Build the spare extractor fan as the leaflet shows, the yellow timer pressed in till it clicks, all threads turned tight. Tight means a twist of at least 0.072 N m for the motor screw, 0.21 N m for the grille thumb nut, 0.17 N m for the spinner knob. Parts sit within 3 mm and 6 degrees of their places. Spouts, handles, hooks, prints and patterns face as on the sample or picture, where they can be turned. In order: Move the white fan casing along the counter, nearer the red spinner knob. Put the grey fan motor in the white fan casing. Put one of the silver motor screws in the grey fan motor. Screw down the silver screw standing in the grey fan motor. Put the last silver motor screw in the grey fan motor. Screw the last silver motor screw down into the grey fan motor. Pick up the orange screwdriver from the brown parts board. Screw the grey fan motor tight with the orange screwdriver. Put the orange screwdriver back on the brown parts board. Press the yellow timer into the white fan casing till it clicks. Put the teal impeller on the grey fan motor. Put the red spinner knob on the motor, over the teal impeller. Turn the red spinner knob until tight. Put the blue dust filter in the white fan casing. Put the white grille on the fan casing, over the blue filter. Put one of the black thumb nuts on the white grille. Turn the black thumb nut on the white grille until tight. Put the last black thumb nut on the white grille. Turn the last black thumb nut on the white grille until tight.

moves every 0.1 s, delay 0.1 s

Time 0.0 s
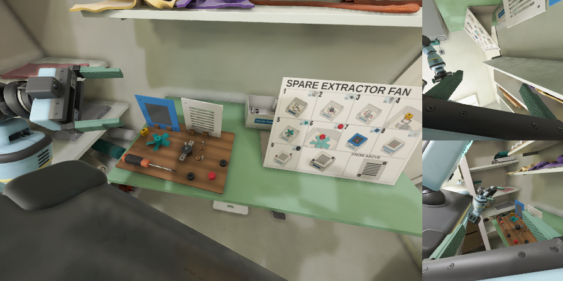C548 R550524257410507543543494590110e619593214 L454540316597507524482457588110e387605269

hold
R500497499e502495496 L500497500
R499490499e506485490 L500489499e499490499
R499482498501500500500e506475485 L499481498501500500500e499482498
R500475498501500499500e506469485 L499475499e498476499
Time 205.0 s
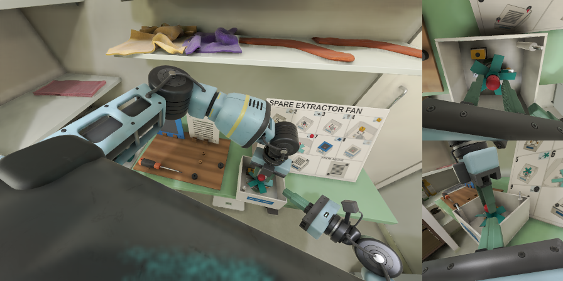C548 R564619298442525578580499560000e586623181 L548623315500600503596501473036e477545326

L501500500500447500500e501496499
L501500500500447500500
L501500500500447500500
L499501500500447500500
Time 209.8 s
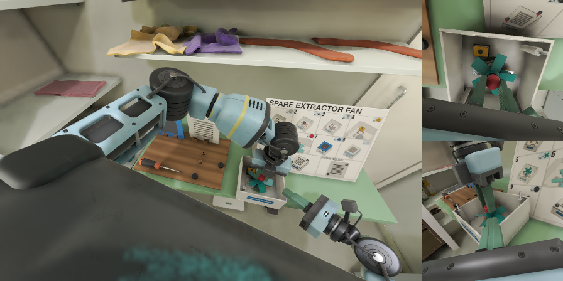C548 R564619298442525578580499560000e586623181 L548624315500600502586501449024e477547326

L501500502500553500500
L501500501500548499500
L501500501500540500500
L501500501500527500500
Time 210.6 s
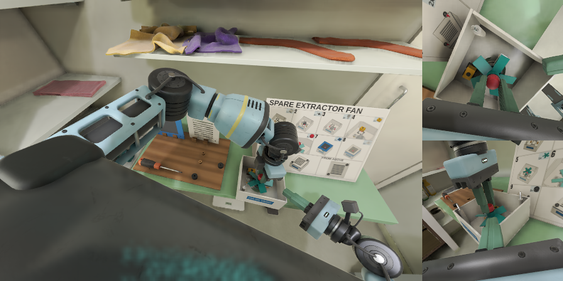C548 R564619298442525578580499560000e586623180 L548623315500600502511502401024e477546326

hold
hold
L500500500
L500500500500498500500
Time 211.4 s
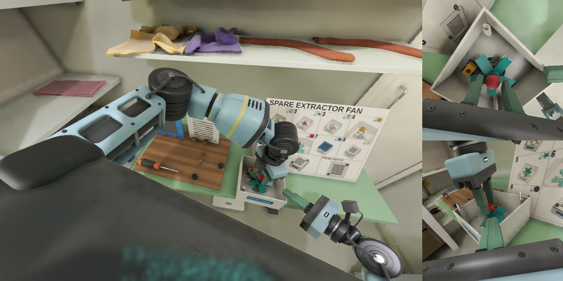C548 R564619298442525578580499560000e586623180 L548623315500600502539502408036e477546326

L501500500500448500500
L501500501500447500500
L500501500500447500500
L500501500500447499500
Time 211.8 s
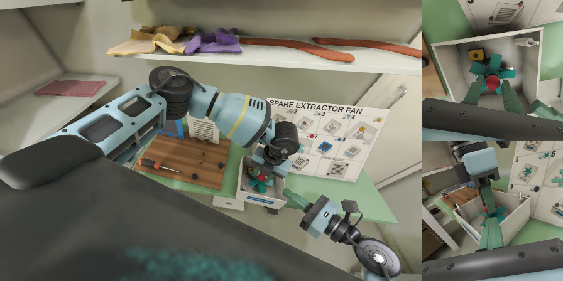C548 R564619298442525578580499560000e586623181 L549623316500600502593501464036e477546326

L501500500500447499500e501496500
L500500500500447500500
L500500500500447500500
L500500500500447500500
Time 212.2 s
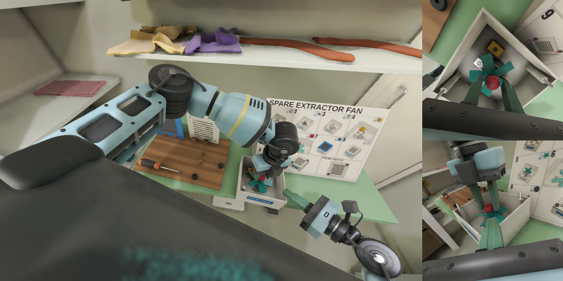C548 R564619298442525578580499560000e586623180 L548623315500600502591499542036e477544326

L500500500500447500500
L501500500500447500500
L501500500500447499500e501495499
L500500500500447499500
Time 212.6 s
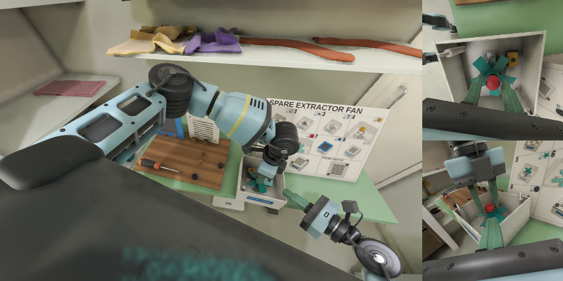C548 R564619298442525578580499560000e586623180 L549623315500600502532498595036e478543325

L500500500500447500500
L500501501499447500500
L501500501500447500500
L500500500500447500500
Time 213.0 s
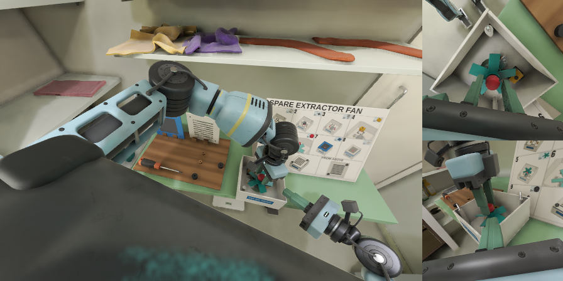C548 R564619298442525578580499560000e586623181 L549623315500600502445499583036e478542325

L500500500500447500500e502493499
L500500501500447500500
L501500500500447500500
L500500500500448500500
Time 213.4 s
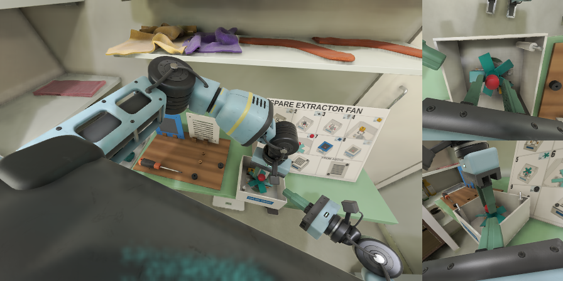C548 R564619298442525578580499560000e586623180 L548623315500600502404500528036e479540325

L500500500500456500500
L500500500500466500500
L501501500500481500500
hold
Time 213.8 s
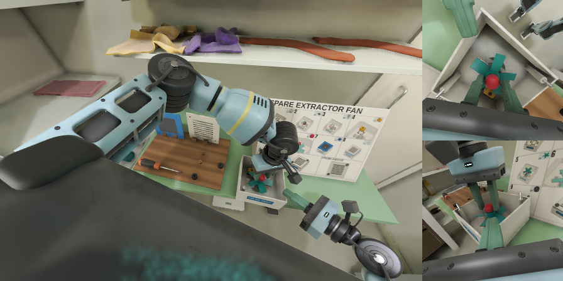C548 R564619298442525578580499560000e586623180 L548623315500600502405501469036e479539324

hold
L500500500500500500482
hold
hold
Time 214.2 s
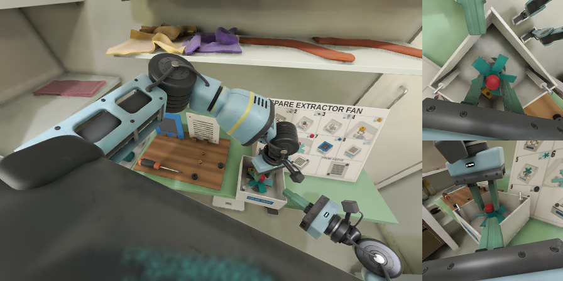C548 R564619297442525578580499560000e586623180 L549623315501600502406501466025e479539324

hold
L500500500500503500500
L500500500500514500500
L500500500500527500490
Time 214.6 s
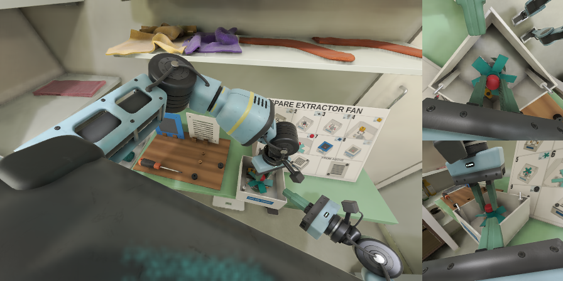C548 R564619297442525578580499560000e586623180 L549623315501600502404501471025e479539324

L500500500500539500500
L500500500500548500500
L500500500500552500500e499501500
L500500500500553500500
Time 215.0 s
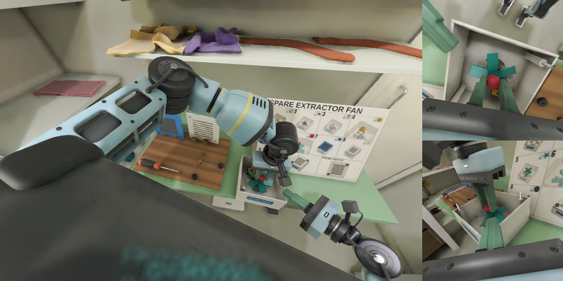C548 R564619298442525578580499560000e586623180 L549623315501600502409500542025e479541325

L500500500500554500500
L500500500500553500500
L500500500500553500500
L500500500500553500500
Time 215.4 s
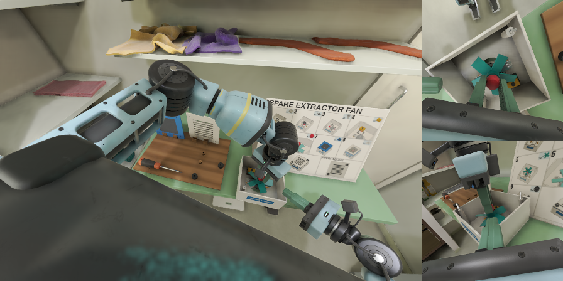C548 R564619298442525578580500560000e586623181 L549624315501600502459499591025e478543325

L500500500500553500500
L500500500501553500500e500500500
L500500501501553500500
L500500501500553500500
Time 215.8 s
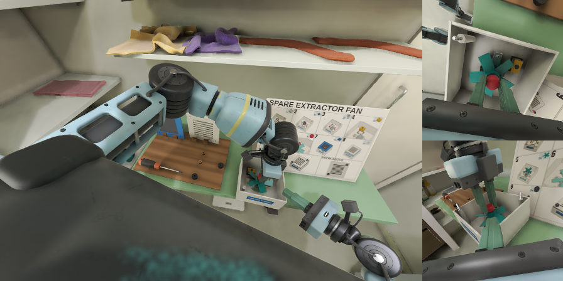C548 R564619298442525578580499560000e586623181 L549624315500600502538498593025e478544326

L500500501501553500500
L500500501501553500500
L500500501501553500500
L500500501501553500500e500498500
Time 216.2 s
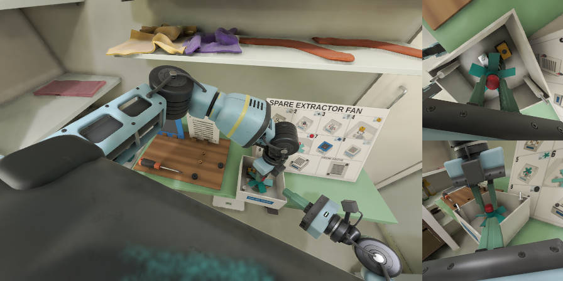C548 R564619298442525578580499560000e586623181 L549624315500600502593499537025e477546326

L500500501501553500500
L500500501501553500500
L500500501500554500500
L500500501500553500500
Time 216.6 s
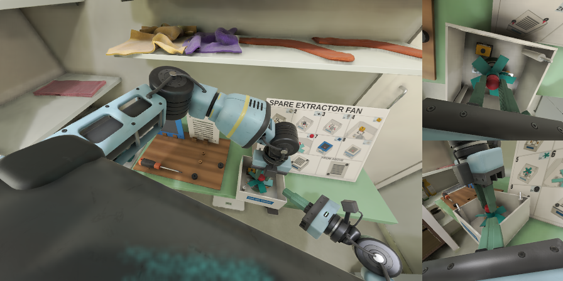C548 R564619298442525578580499560000e586623181 L549624315500600502591501458025e477546326

L500500501500553500500
L500500501500552500500
L500500501500544500500e500498500
L500500501500534500500
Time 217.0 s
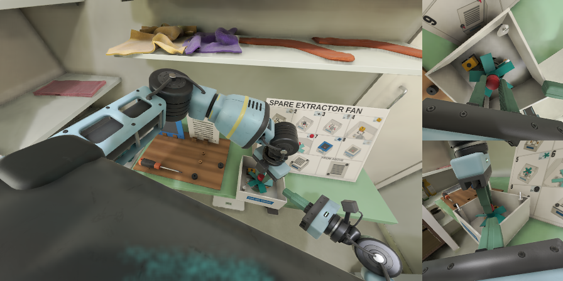C548 R564619298442525578580499560000e586623181 L549624315500600502534502406025e477546326

L500500501500519500500
hold
hold
L500500501500500500512
